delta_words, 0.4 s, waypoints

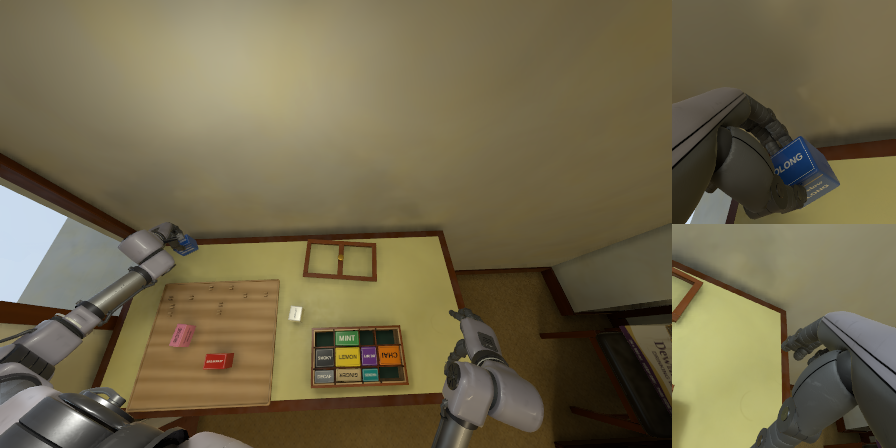R 318 680 23, 0 100 0, 34 0 94, 96, tips 15 -12 123, 26 105 124, 5 106 125, -16 106 122, -40 102 103. L -571 764 335, -1 100 0, 51 1 -86, 39, tips 15 -19 124, 23 -73 125, 5 -72 125, -12 -43 56, -28 -40 51. Base. Camera 1783, 0 88 47, 100 0 0

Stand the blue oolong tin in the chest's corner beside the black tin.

R right 1 tipaway 0t500500500 L right 152 up 10 near 22 tipnear 1 cw 9 tipright 1 close 15t502483496i499509499m500508498r500501501l500500500 B500500500
